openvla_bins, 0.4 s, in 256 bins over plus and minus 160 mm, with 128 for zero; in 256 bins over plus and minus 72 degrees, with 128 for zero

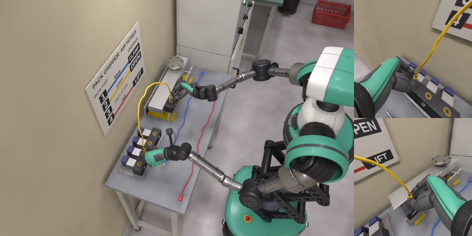R -26 -108 1367, -77 50 40, -26 -81 52, 1, tips 18 35 124, 16 58 126, 6 45 63, -10 43 56, -22 42 51. L -150 153 1252, -46 -10 88, 82 -43 38, 0, tips 17 -37 123, 16 -60 126, 6 -45 63, -10 -43 56, -22 -42 51. Base. Camera 1188, -1 -60 -80

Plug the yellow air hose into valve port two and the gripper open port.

128 131 132 128 128 128 0 128 128 128 128 128 128 128 128 128 128 128 128 128 128 128 128 132 132 128 128 128 1 128 128 128 128 128 128 128 128 128 128 128 128 128 128 128 128 128 128
